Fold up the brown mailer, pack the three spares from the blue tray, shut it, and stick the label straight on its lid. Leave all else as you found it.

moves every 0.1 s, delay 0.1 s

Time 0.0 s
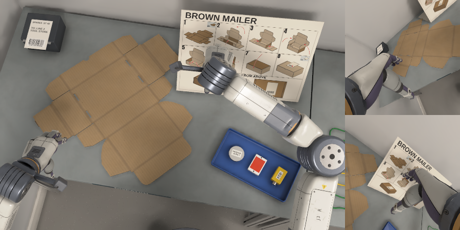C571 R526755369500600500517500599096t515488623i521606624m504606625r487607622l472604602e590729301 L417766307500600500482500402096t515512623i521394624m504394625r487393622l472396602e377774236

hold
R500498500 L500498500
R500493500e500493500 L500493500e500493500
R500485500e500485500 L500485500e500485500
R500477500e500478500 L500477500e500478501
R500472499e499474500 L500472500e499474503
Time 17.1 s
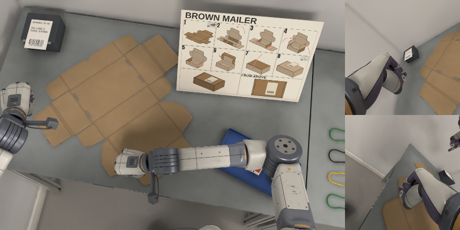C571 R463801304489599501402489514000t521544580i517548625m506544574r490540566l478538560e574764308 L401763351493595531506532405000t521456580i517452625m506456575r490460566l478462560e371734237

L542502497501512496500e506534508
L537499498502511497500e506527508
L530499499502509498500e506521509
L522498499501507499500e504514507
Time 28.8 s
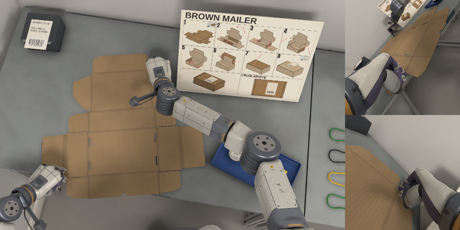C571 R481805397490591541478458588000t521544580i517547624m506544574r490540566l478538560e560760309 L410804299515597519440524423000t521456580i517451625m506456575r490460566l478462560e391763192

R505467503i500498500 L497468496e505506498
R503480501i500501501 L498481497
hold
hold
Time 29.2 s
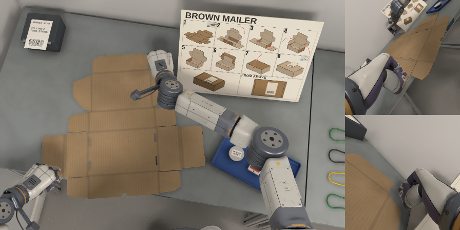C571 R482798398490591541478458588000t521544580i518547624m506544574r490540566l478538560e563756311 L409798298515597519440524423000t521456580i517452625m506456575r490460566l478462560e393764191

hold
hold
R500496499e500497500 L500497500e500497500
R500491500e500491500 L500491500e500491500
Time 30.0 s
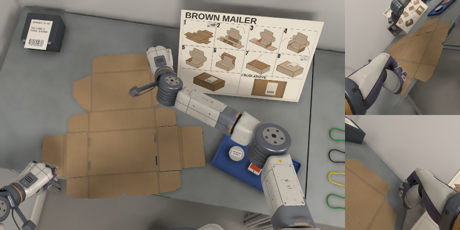C571 R482787398490591541478458588000t521544580i518547624m506544574r490540566l478538560e563747311 L409787298515597519441524423000t521456580i517452625m506456575r490460566l478462560e392756192

R500474500e501477500 L500475500e499477500
R500480500e500479500 L500479500e501479500
R500481500e500479500 L500480500e501478500
R500479500e500478500 L500479500e500478500
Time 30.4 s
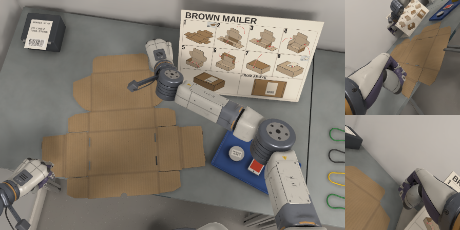C571 R482779398490591541478458588000t521544580i518547624m506544574r490540566l478538560e563738311 L409778298515597519440524423000t521456580i517452625m506456575r490460566l478462560e392747192

R499478500e500478500 L500478500e500478500
R500478500e500479500 L500478500e500479500
R500479500e500479500 L500478500e500479500
R500479500e500479500 L500479500e500479500
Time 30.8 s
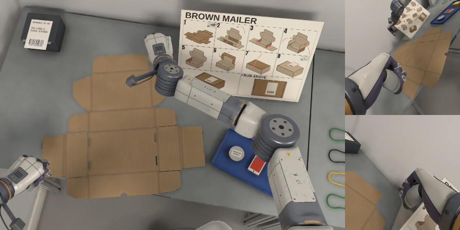C571 R482770398490591541478458588000t521544580i518547624m506544574r490540566l478538560e563730312 L409769298515597519440524423000t521456580i517452625m506456575r490460566l478462560e392739192

R500479500e500479500 L500480500e500479500
R500480500e500479500 L500481500e500479500
R500484500e499481499 L500484500e501480500
R500490500e499486499 L500489500e501484500
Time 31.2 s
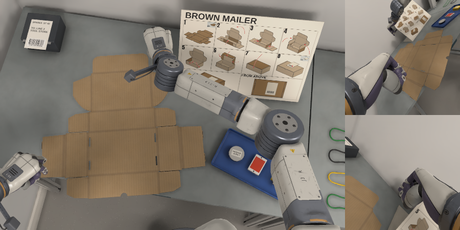C571 R482762398490591541478458588000t521544580i518547624m506544574r490540566l478538560e563722312 L409762298515597519440524423000t521456580i517452625m506456575r490460566l478462560e392730192

hold
hold
hold
hold
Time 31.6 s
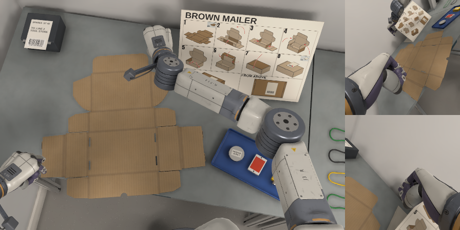C571 R482762398490591541478458588000t521544580i518547624m506544574r490540566l478538560e562720311 L409762298515597519440524423000t521456580i517452625m506456575r490460566l478462560e393728192

hold
hold
B500500508
B500500524
B500500543
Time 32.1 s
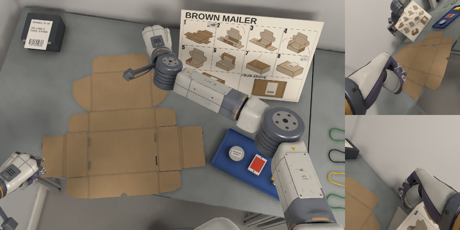C571 R478762397489591540476458587000t521544580i518547624m506544574r490540566l478538560e560720313 L407762295514597519442524422000t521456580i517452625m506456575r490460566l478462560e393728188

B500500557
B500500565
B500500565
B500500559
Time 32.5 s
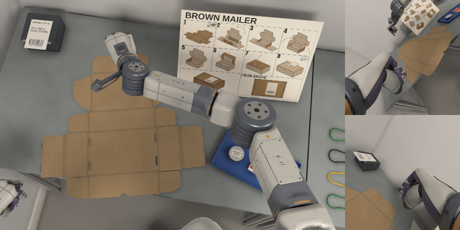C571 R446762388482591538461458582000t521544580i518547624m506544574r490540566l478538560e542720319 L394762275511597521457524413000t521456580i517452625m506456575r490460566l478462560e400728168

B500500547
B500500530
hold
hold
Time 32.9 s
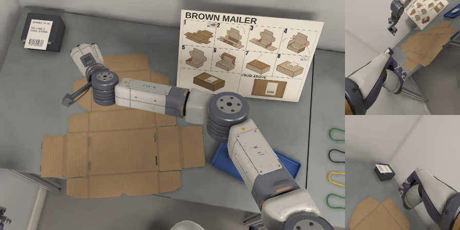C571 R429762381479591536453458578000t521544580i518547624m506544574r490540566l478538560e532720322 L389762264509597523466524409000t521456580i517452625m506456575r490460566l478462560e405729157

hold
hold
hold
hold
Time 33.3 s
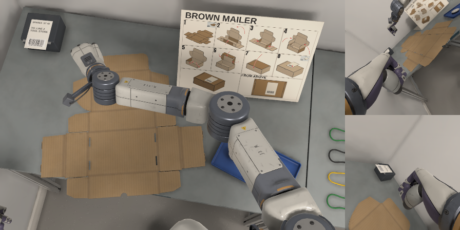C571 R430762381479591536453458578000t521544580i518547624m506544574r490540566l478538560e532720322 L390762264509597522465524409000t521456580i517452625m506456575r490460566l478462560e404728158

Li500499500
Lt499500511i499489503m500500506r500501502
Lt497511532i500474505m499492528r500501518l501502508
Lt495537542i501456502m498466546r498485543l500496532
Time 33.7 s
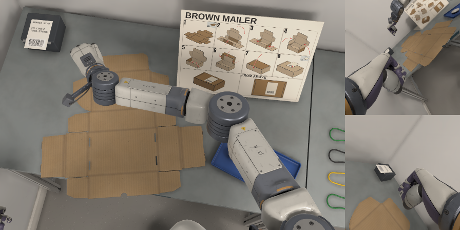C571 R430762381479591536453458578000t521544580i518547624m506544574r490540566l478538560e532720322 L390762264509597522465524409002t519460604i517433629m505453595r490462579l478464565e404728158

Lt495554529i503459498m498442540r498453551l496468547
Lt497544510i503474497m499448520r498440534l496434531
Lt499522499i503484496m500474504r500455511l496444510
Lt500508498m500490499r500479499
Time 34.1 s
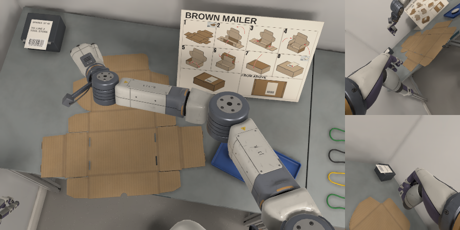C571 R430762381479591536453458578000t521544580i518547624m506544574r490540566l478538560e532720322 L389762264509597522465524409096t515509624i520399626m504398626r488405623l473406607e404728158

Lr500489498l499492496
Lr500493499l499495497
hold
hold
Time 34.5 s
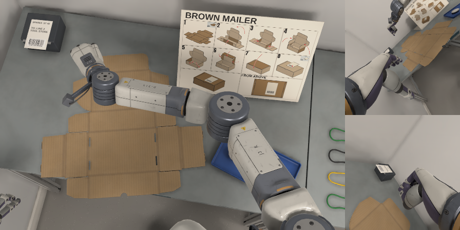C571 R430762381479591536453458578000t521544581i517548625m506544574r490540566l478538560e532720322 L389762264509597522465524409096t515512623i521395624m504394625r488393622l473399604e404728158

hold
Rt500500501i499502501
Rt499500513i499514504m500500508r500500503
Rt497486535i500534505m499508529r499499519l501498510
Rt495459541i502544501m498536546r498520547l499506534
Rt496448527i504540497m498559539r497555551l495536547
Rt498462509i502522497m499552519r498560533l493565530
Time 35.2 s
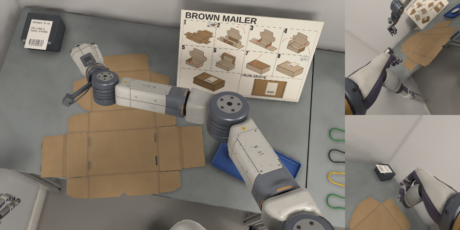C571 R430762381479591536453458578041t517519622i518586629m505565616r489547604l477538585e532720322 L389762264509597522465524409096t515512623i521395624m504394625r488393622l473399604e404728158

Rt499481498i503515496m500528503r499545507l496553509
Rt499493498m500509499r500519498l500526495
Ri501504499r500509498l500510495
Rl500507497
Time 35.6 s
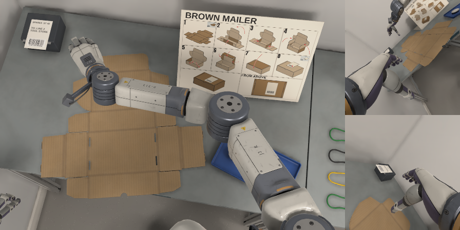C571 R430762381479591536453458578096t515489623i521605624m504605626r487604622l473599605e532720322 L389762264509597522465524409096t515512623i521395624m504394625r488393622l473399604e404728158

hold
hold
hold
Rl500499501
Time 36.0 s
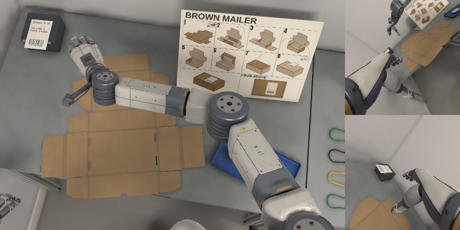C571 R430762381479591536453458578096t515488623i521606624m504606625r487607622l472604602e532720322 L389762264509597522465524409096t515512623i521395624m504394625r488393622l473399604e404728158

Rl500499501
Rl499500500
Rl500501500
R501500500t500504501i500498501m500498500r500497500l500498501 L500500501t500495501i500503501m500503500r500502500l499502501
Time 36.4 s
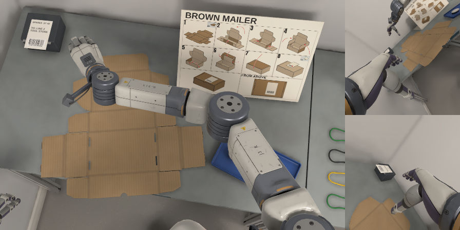C571 R430762381479591536453458578096t515488623i521606624m504606625r487607622l472603603e532720322 L389762264509597522465524409096t515512623i521395624m504394625r488393622l473399604e404728158

R511502500494505505500t500509501i500489501m500488500r500488500l500496502 L507507514497494500500t500483501i500516501m500513500r500512500l500511505
R525504499485513511500i500489501m500489500l500493504 L516515532493486500500t500484501r500512500l500512505
R536507499479518516500t500506500i500495500m500495500r500496500 L524521546490481500500t500487500i500511500m500513500r500511500l500512502
R539508500477519517500r500498500 L526522551489479500500t500487500i500511500m500512500r500512500l500512501e462499542
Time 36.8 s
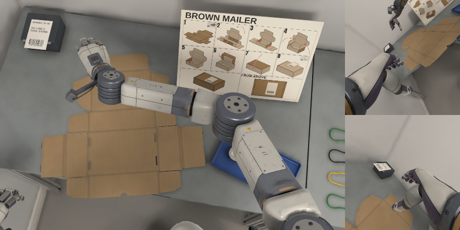C571 R440764380469593522474469592082t515498624i521595626m504596625r487597622l472597606e540724322 L396768276506599513483514402068t515494624i521412626m504410625r488407622l473416610e397726164

R537508500478518516500t500502500i500499500m500499500 L524521548490480500500t500486500i500512500m500512500r500512500l500510499
R532506499480516515500i500499500e529512499 L520518544492481500500t500487500i500511500m500512500r500512500l500510500e475515552
R530505497482515513500e528511498 L518517539493482500500t500490500i500512500m500512500r500512500l500504500e484521554
R530505497482515513500e527511497 L517517539492482500500t500493500i500505500m500511500r500512500l500504500e496532557
